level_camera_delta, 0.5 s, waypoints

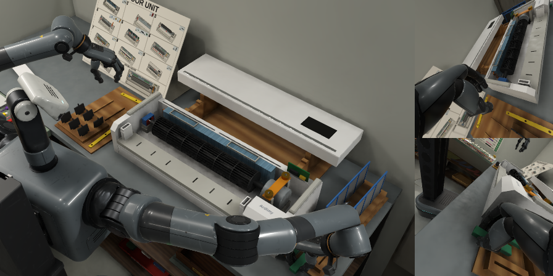R 258 1139 664, -11 99 -7, -71 -2 70, 17, tips 17 29 123, 25 63 125, 6 63 124, -13 40 64. L -340 910 1241, 2 100 3, -98 2 -18, 35, tips 17 -21 124, 26 -73 125, 6 -73 124, -13 -41 66. Base. Camera 1165, 0 69 72, 100 0 0

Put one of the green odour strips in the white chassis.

R510420490500514500486t502515495i499491497m500492497r500500495 L499500500500500501501t501500499i500500500m500499500r500500499 B500500500
